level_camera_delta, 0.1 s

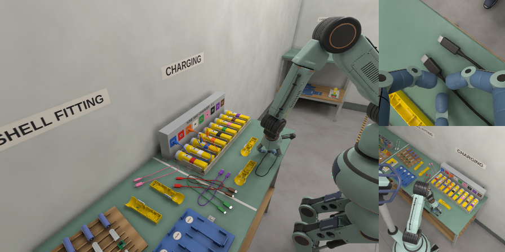R 384 650 778, 25 89 39, -48 46 -74, 24, tips 0 -15 132, 12 7 131, -27 15 143. Base. Camera 679, -2 53 85, 100 4 0

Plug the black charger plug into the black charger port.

R488499505507500496503t500499501i502501501m501500490 B500500500
